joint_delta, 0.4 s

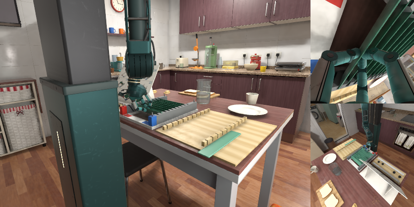R joints -58 -2 98 8 -101 57, 292 246 59, 51 2 -86, 86 2 52, 0, tips 0 -12 150, 6 3 147, -6 3 147. Torso joints 788. Base. Camera -252 -448 322, 64 73 -26, 75 -66 -2

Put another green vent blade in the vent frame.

Rt500502499i498499499m502499499 B500500500
